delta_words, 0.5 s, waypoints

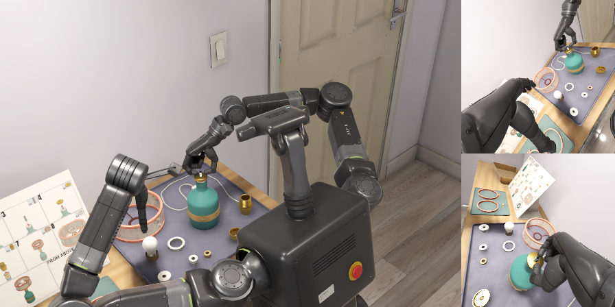R -123 978 1255, 1 97 -26, -100 1 -1, 8, tips 17 30 106, 18 62 108, 6 43 74, -10 40 66, -21 39 60. L -248 855 969, 0 100 1, 26 1 -97, 96, tips 15 22 118, 21 -115 119, 4 -116 120, -13 -117 116, -28 -112 97. Base. Camera 1910, -2 58 81, 100 3 0

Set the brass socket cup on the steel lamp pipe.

R up 40 open 25t498485502i498517500m500500500r500500500l500500500 L right 0t500500500i500500500m500500500r500501501l500499499
